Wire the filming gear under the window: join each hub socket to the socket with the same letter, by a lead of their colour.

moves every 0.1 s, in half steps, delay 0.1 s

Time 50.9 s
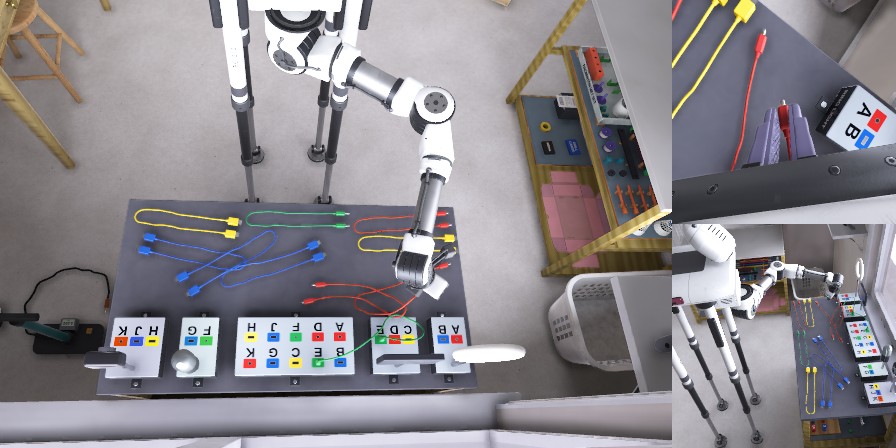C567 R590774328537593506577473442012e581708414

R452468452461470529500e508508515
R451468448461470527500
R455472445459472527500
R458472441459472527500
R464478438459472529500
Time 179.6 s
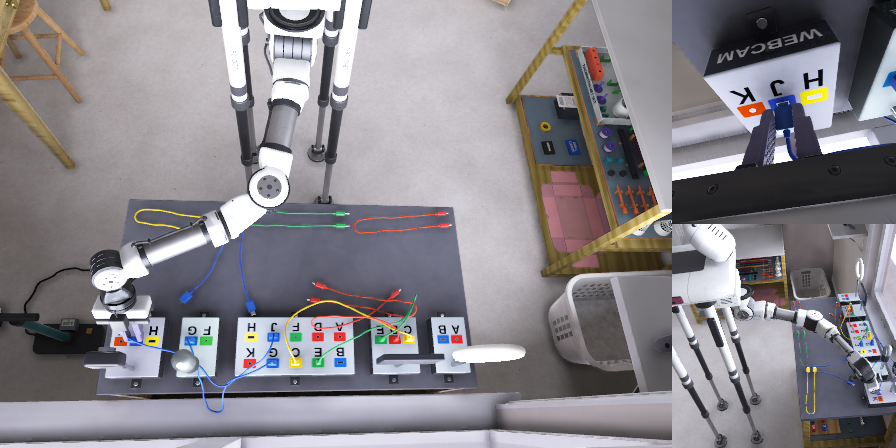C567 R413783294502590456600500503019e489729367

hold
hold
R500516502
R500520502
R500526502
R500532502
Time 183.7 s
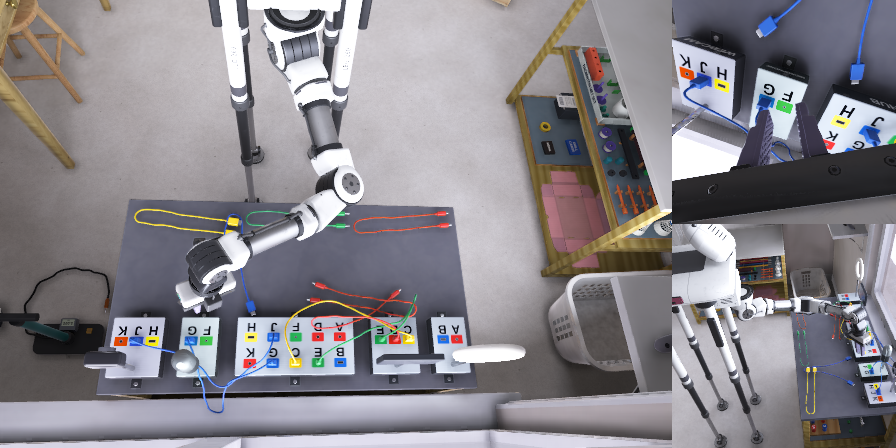C567 R461759311478597490581524554026e534736376

R606496527525472521500e576518547
R606498527523472521500e577512551
R606500525523472521500e579500554
R604506525523472521500e570506556
R604512523523472521500e555518556
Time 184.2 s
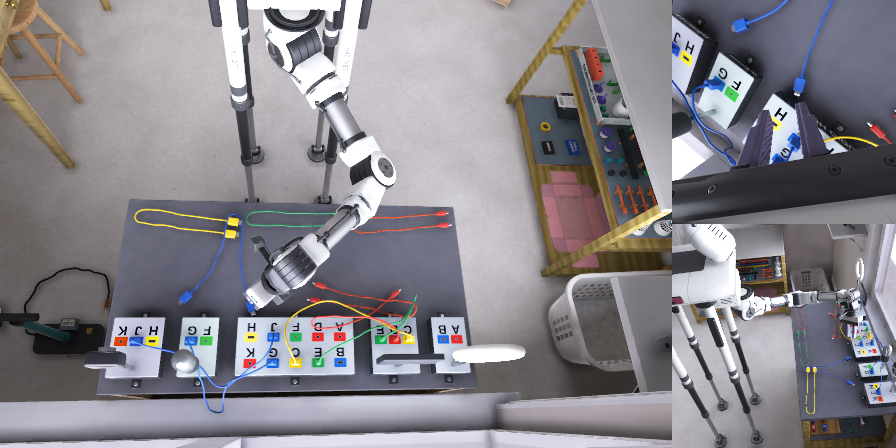C567 R490759318460592502558524578026e554739390

R602518523523472521500e547522557
R600526522523472521500e547512557
R598534522523472521500e539516554
R593544520523472521500e524528549
R583558518523474521500e511536543
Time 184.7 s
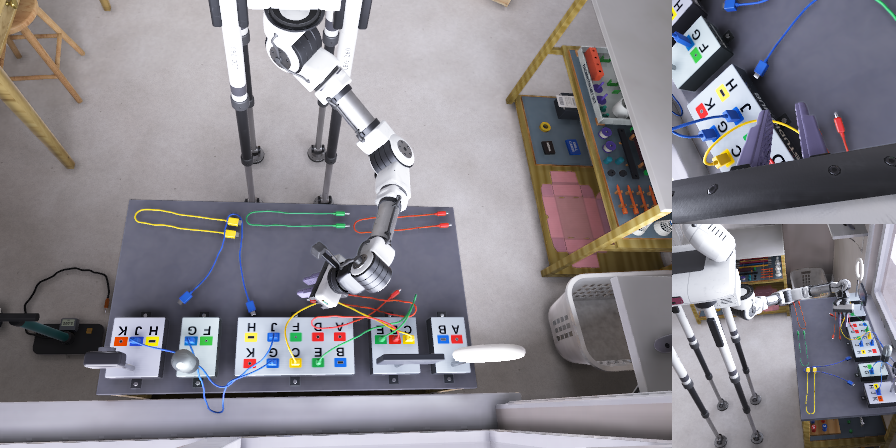C567 R516767323441580507531515594026e565746405

R568572516523474521500e503540536
R552578514523474519500e496540531
R535578508518478516500
R521568503513484510500
R508546503507490505500
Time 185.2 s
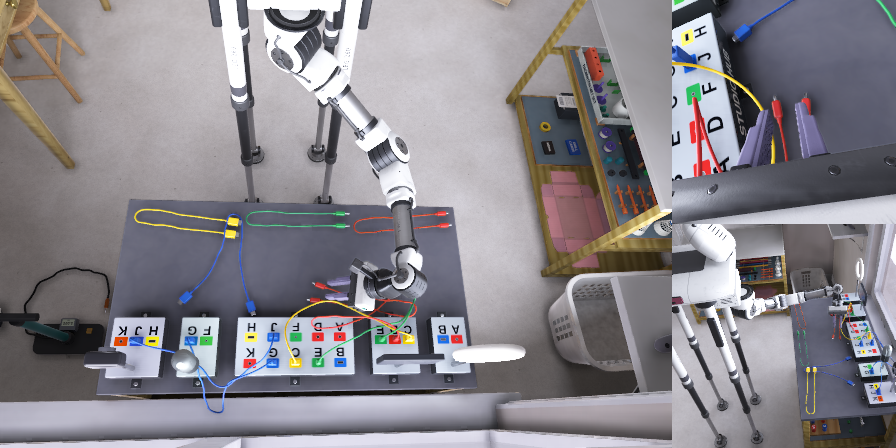C567 R529786326427568507509501600026e564755412

R502524502502496502500
hold
R500502500
hold
hold
R494504497500500500496
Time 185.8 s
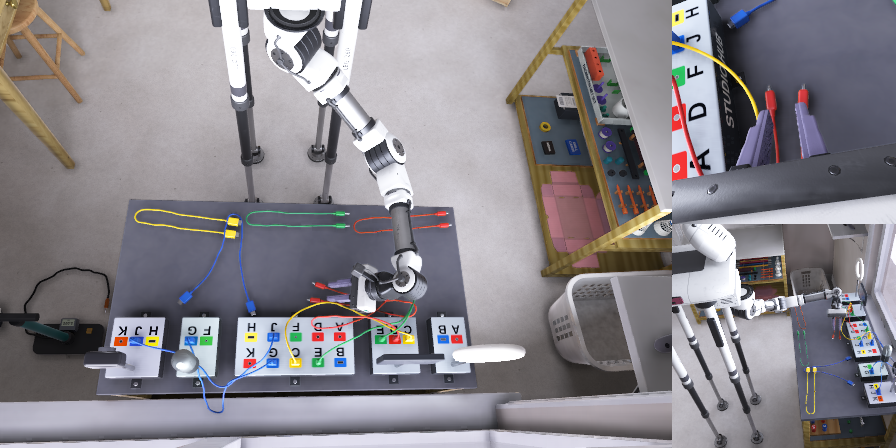C567 R530789326426567506508500600026e563757413

R485510496
R477516493
R472518489
R472514485
R474510485
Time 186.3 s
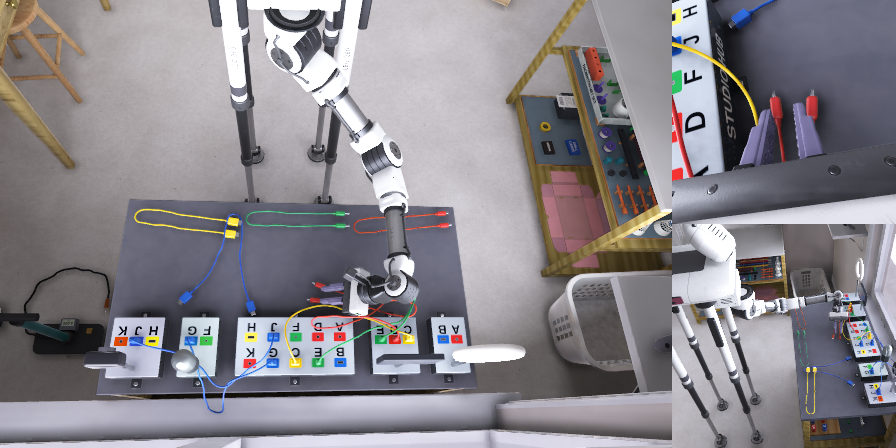C567 R524793324426567506508499600022e560759411

R482512488498500500500
R487514496
R492512499
R496510501
R498506500
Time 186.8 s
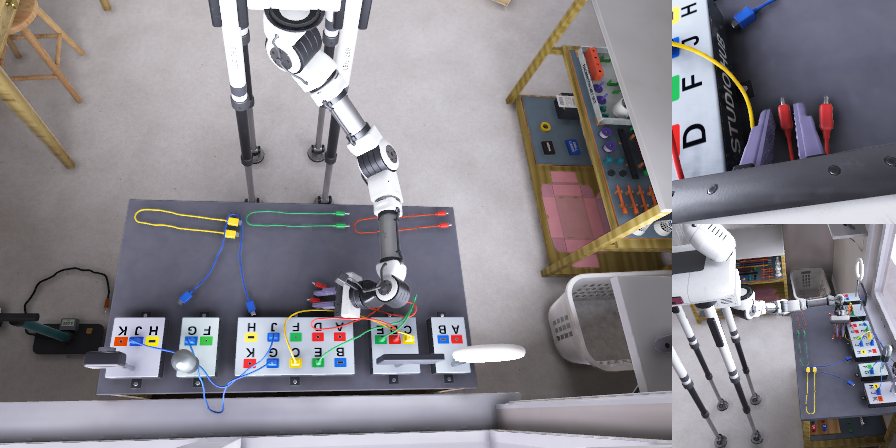C567 R521796322426567506508500600022e559760410

hold
hold
R500500500500500500478
hold
hold
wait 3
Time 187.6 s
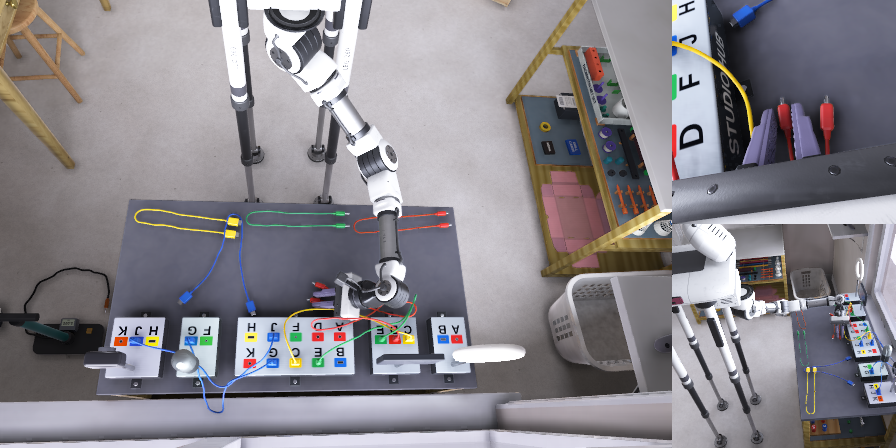C567 R520796322426567506508500600012e558760410

R500498500
R500492500e508492499
R502484500498502498500
R504474499491508491500
R504466498484516484500
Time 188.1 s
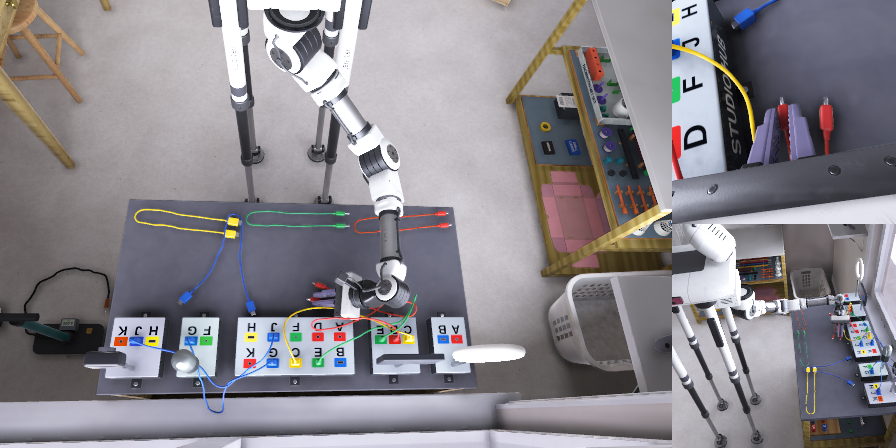C567 R521794322427568506509502600012e560758410

R506460497477524477500
R509460495470528472500
R513460494466532468500
R513458492464532468500
R515460488465532466500
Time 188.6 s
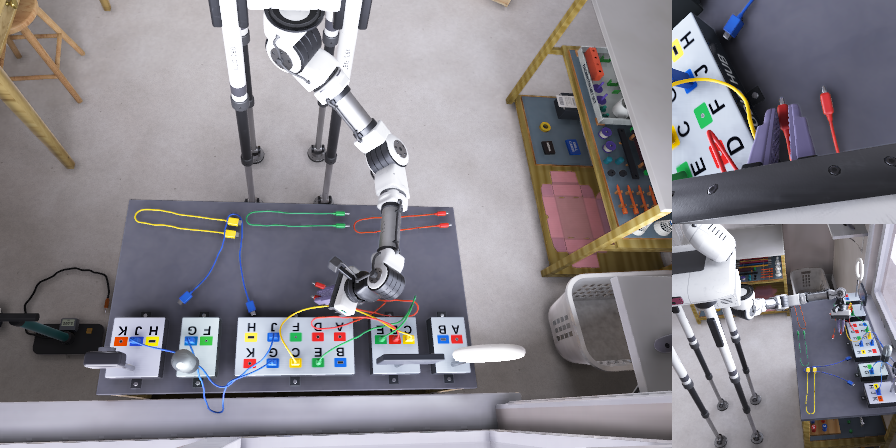C567 R523784321447585501535521591012e565751409

R516460486465532466500e524460501
R516458484465534466500
R518458482463534466500
R519460477464532468500
R519462475466532468500
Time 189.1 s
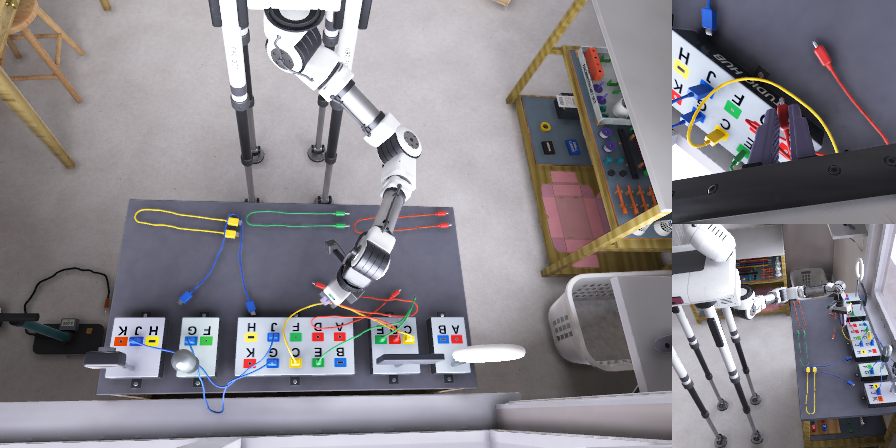C567 R527773317473595483569531566012e571742410

R519462473465532466500
R521462471463532466500
R522464465463532466500e518476514
R519472461465532466500e516480514
R519482459465532466500e512490515
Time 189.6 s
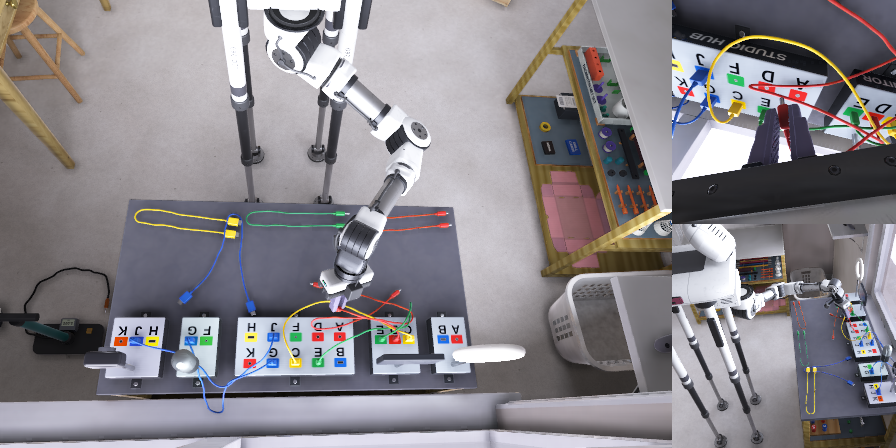C567 R533763309494590457592522532012e575736413

R515496458466532468500e508504517
R511514462468528472500
R506532469475522477500
R501548480484514486500
R501558490493508493500
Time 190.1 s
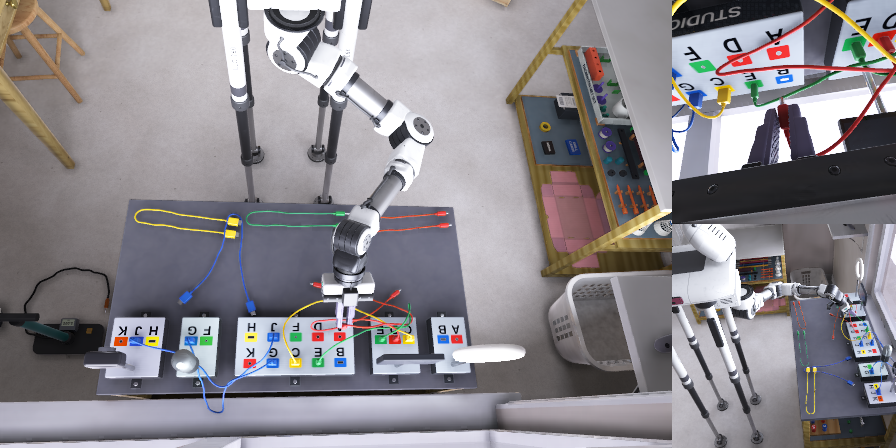C567 R536766299502576434600502504012e575740417

R501560496e491528511
R500552498498500500500e493522509
R498536500
R500520500
hold
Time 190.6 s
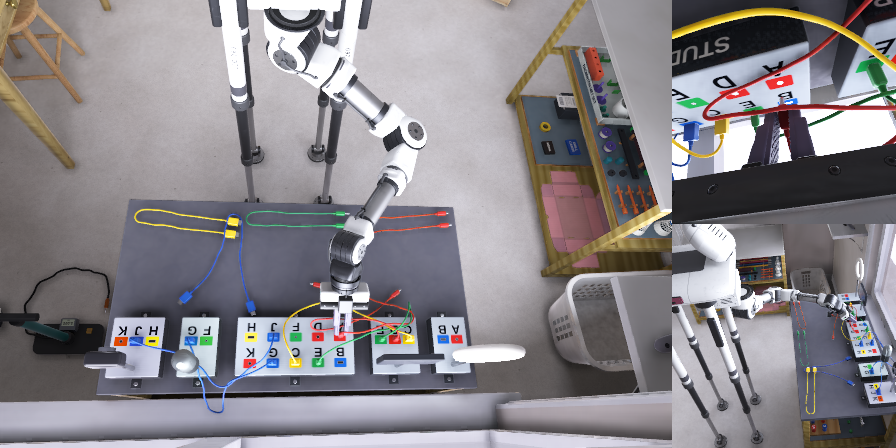C567 R536779298501574432600500502012e574746419

hold
hold
R502506502
R502514502
R502514502
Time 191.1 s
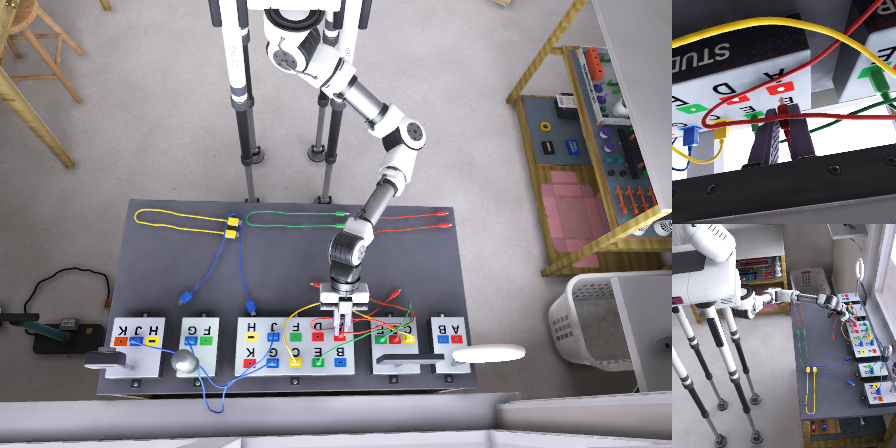C567 R536781298501574433600500502012e573747419

R502512500
R500514500
R498518500
R498522502
R500528502
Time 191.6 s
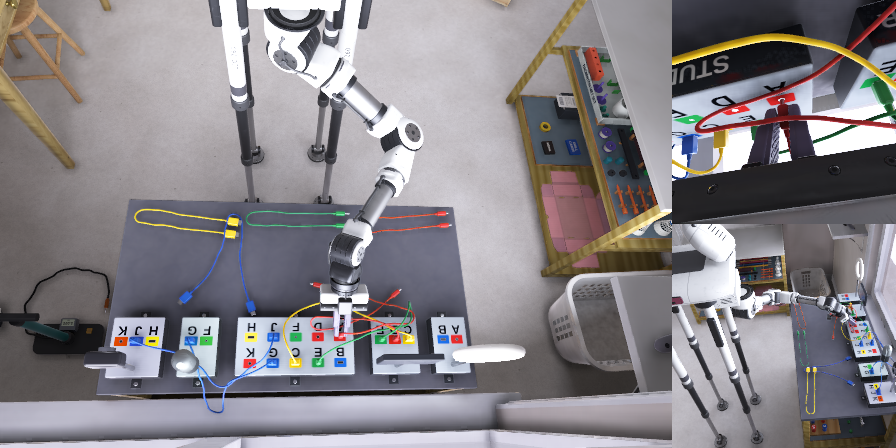C567 R536783298502573431600500502012e573749421

R500536500
R498542500
R498538500
R498532500
R500520500
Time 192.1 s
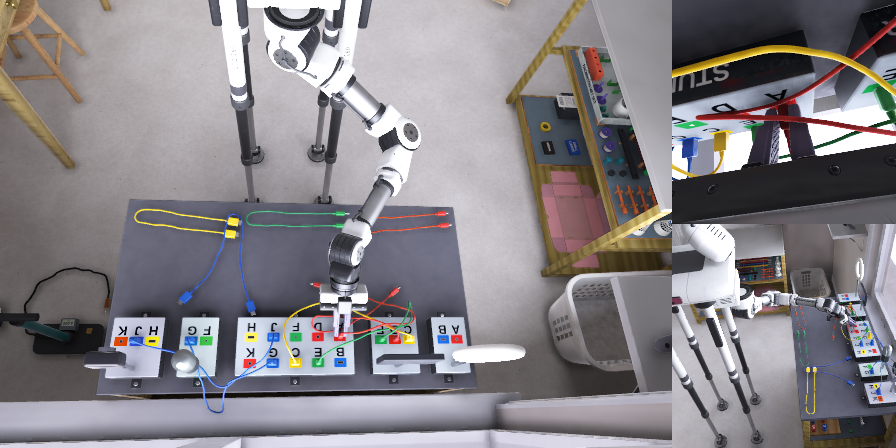C567 R536785298501571430600500502012e572751422

R500506500e505484489
R500500500
R500498500
hold
hold
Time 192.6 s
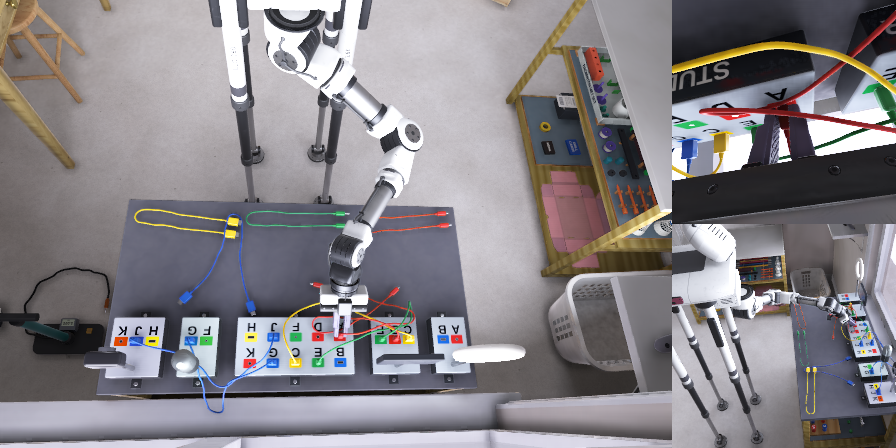C567 R536785298501574433600500502012e573749420

R500496502500500500510
R500496502500500500507
hold
hold
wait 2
R498498502
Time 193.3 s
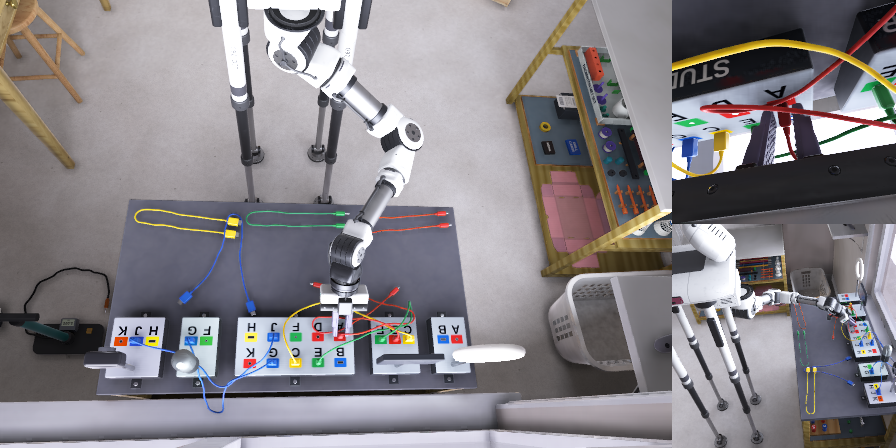C567 R536784299501574433600500502019e573748420

R499492506
R500476516
R501456526
R500438534502498502500
R501428542506496503500e524464513
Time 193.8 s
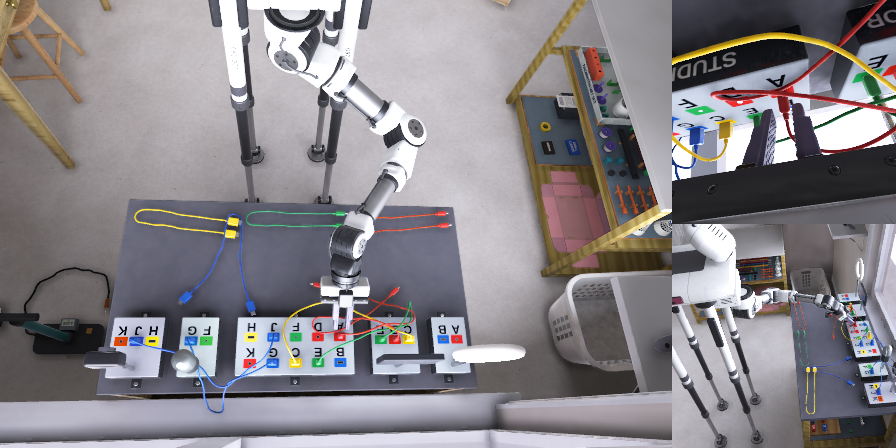C567 R536775304502574433600501503019e576746423

R500436546513492508500e521460507
R500452546522484517500e514466496
R502476544531478524510
R501498542538474527500
R499514538542470529500
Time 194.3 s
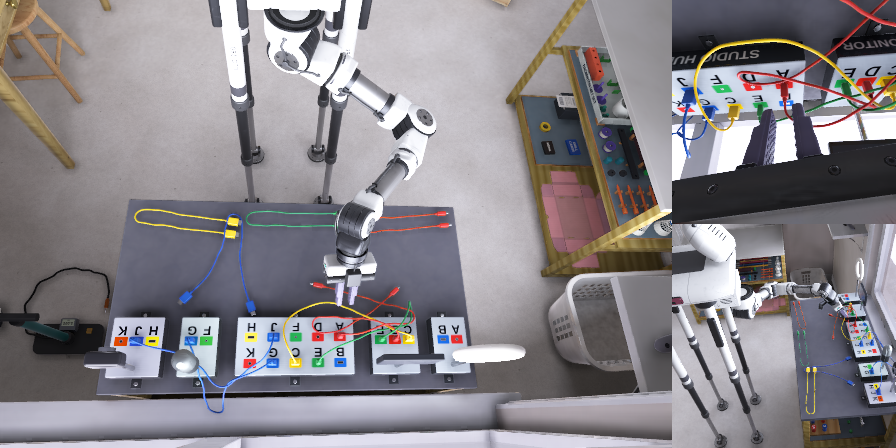C567 R536765316497587451597515520019e579739422

R496522535542470531500
R498528531542470531500e489500477
R497530527542470531500e489502479
R497532525542470531500
R495534523542470531500
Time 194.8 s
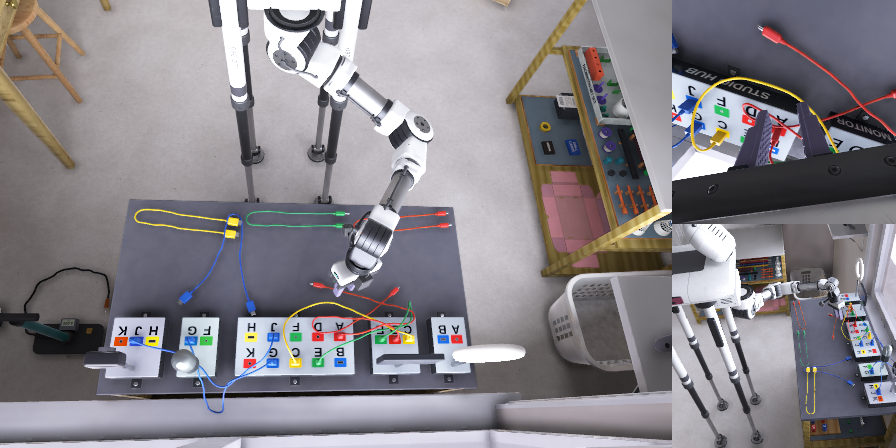C567 R536772324479597485580526554029e575740416

R495532521542470531500
R492532517540470529500
R494532515540470529500
R494530513540470531500e482514482
R493530511542470531500e484510482
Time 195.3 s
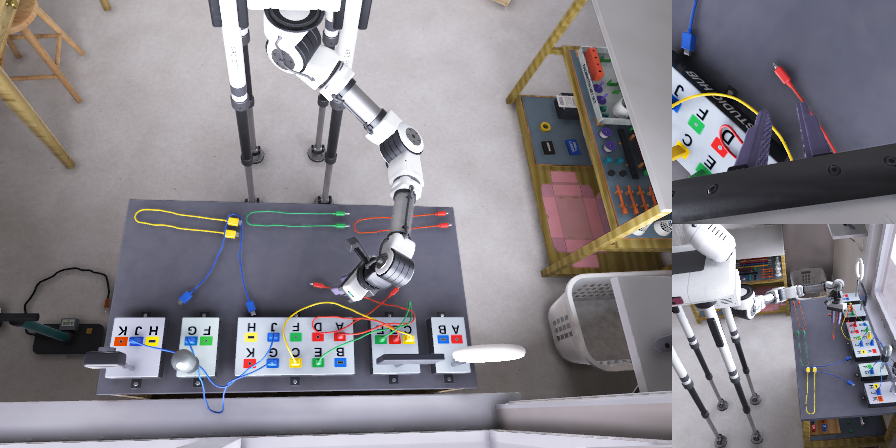C567 R534780329452587511554519582029e570745411

R493528509542472529500e488500483
R493528507536474526500e490502485
R495528505529478523500
R497526504522484515500
R498520502511490509500
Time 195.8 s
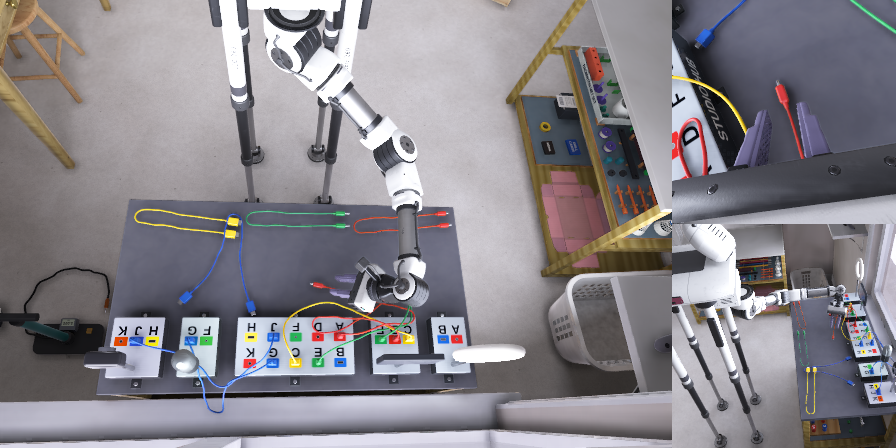C567 R532788330431569523532501595029e566747407

R498512500504496503500
R500504500
hold
hold
R490502503498496500496
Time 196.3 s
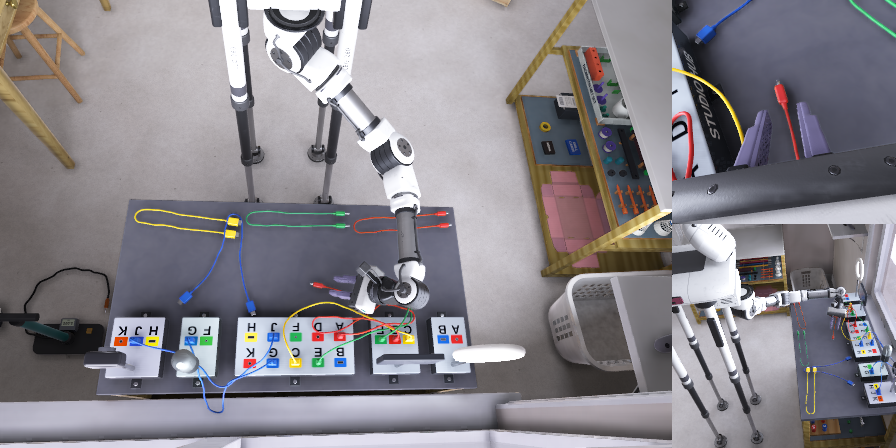C567 R532789330429567523530499595029e566748407

R478506505498490500500
R465512508498486500500
R459516509498484500500
R465522508498488500500
R476524505
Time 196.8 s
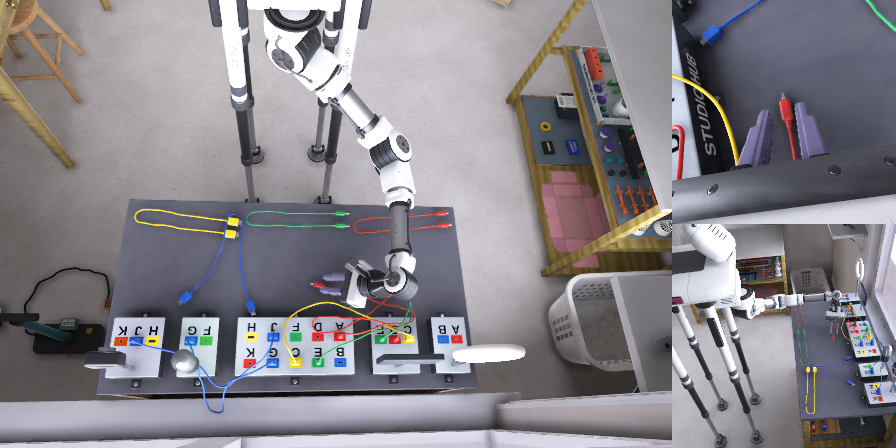C567 R524793332427567514519501598025e566755415

R486522502e498506502
R494516501
R498508502
hold
hold
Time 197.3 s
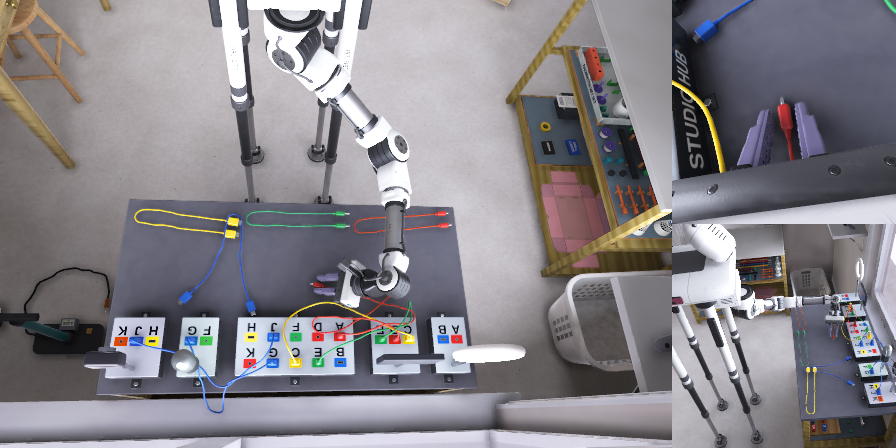C567 R522796333427567513519501598025e565757416

hold
R500500500500500500475
hold
hold
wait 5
R500496500
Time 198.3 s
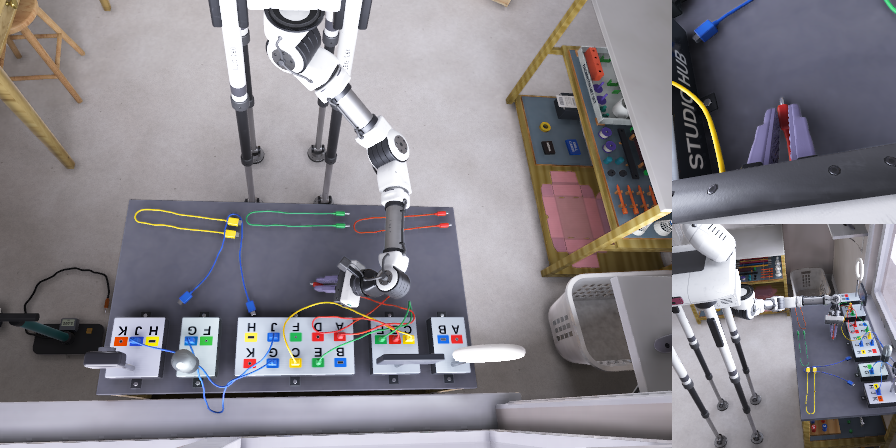C567 R522796333427567513519501598012e565757416

R502490500500502500500
R504480501500510500500
R509470505500522500500
R517466510500534498500
R526468513500548498500e505430445
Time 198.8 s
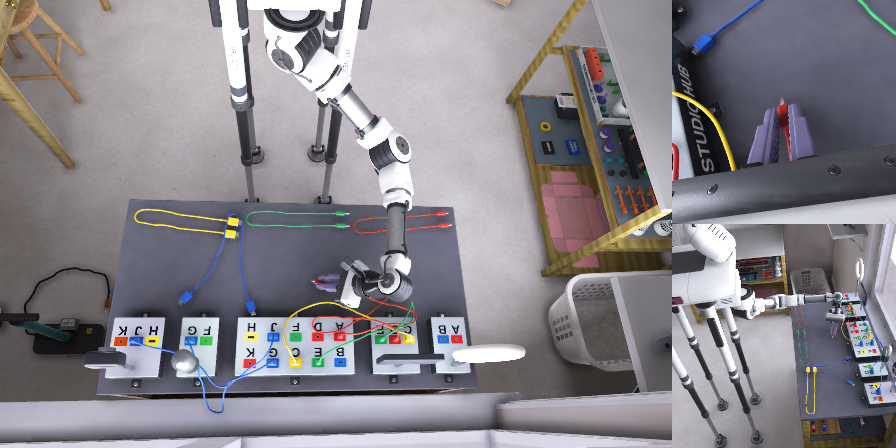C567 R524791334430568524534501594012e566752411

R532472514502556498500e506406435
R538476515500560498500e500402434
R542480517500560498500e490408439
R548482514500560498500e479418444
R550484514498560498500e475426447
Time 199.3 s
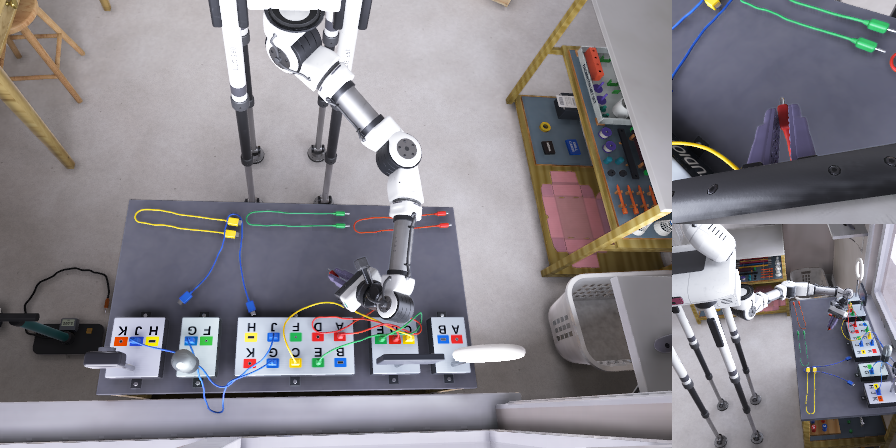C567 R534784338454569556577501563012e564728394

R550486514498560498500e477428459
R552488512498560498500e473428459
R552488510498562500500e474438469
R551488508498562500500e482452482
R551492508498560498500e490456487
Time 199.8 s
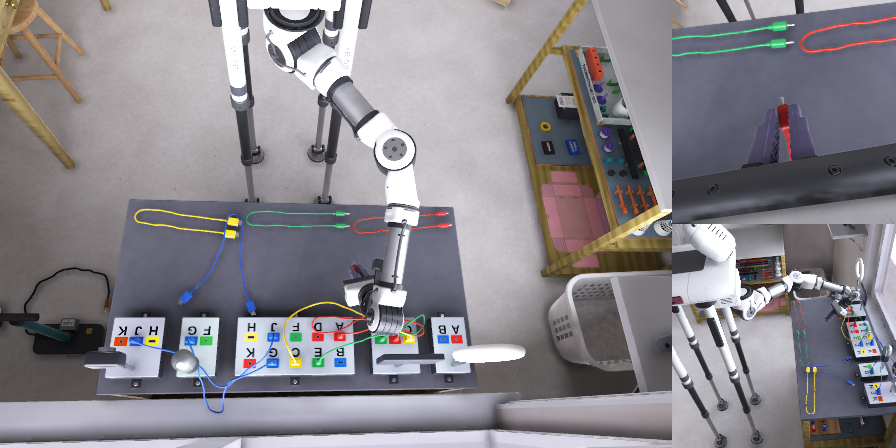C567 R548781341491571570599501512012e558711385

R551492506498560500500e491452491
R551490504498560500500
R551492502498560500500
R552492499498560500500
R550492498498560500500e514458518
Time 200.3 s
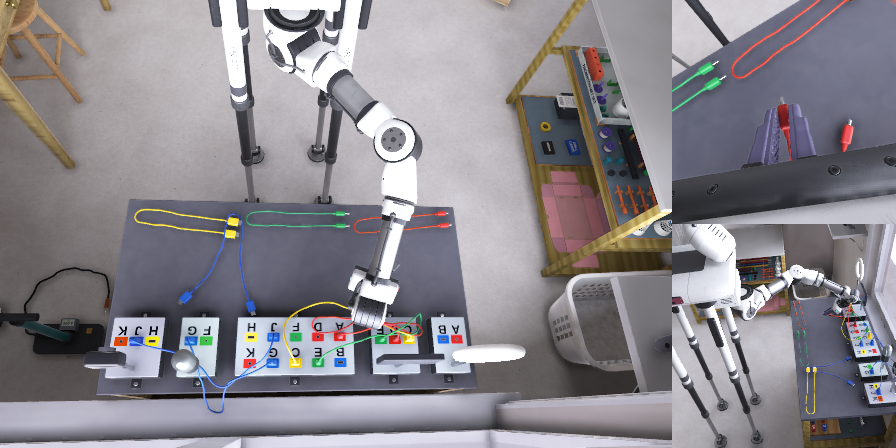C567 R562779342529572563591500458012e559701386

R548492498498560502500e517456522
R548494498498560502500e524462529
R548494496498560502500e531470536
R548494494498560502500
R545494492498560502500
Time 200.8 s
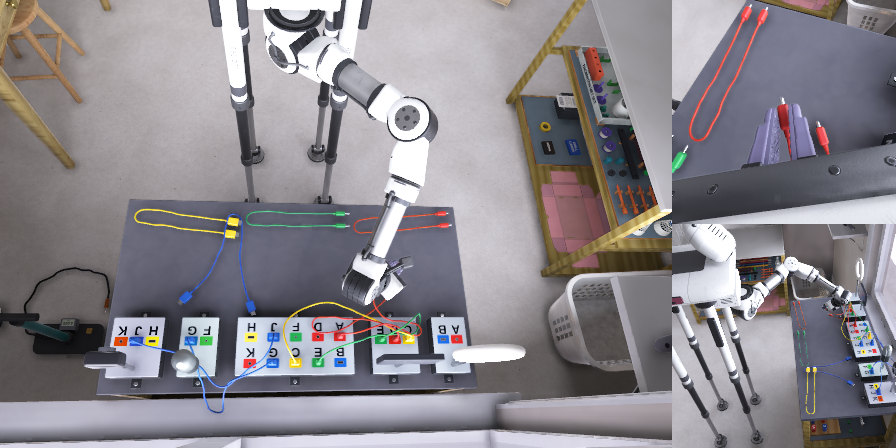C567 R575777341557573537554500416012e566691394

R545494492498560502500e535474550
R543494493498560502500e542486559
R543494491500558502500e544496565
R541496489500558502500e545500573
R539496487498560502500e537490572
